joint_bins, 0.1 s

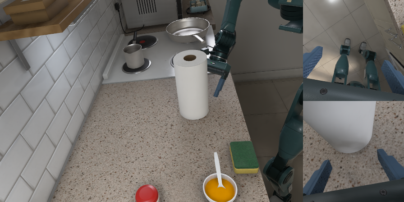R joints 72 120 -113 139 -151 20 -134, 290 -403 39, 67 8 -74, 13 -99 1, 85. L joints 105 36 -85 110 107 -99 76, 392 114 238, 0 0 -100, 0 -100 0, 110. Torso joints 458. Camera 864 104 621, -42 -67 -62, -76 63 -17

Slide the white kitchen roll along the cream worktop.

129 125 128 126 128 130 129 197 128 128 128 128 128 128 128 255 128
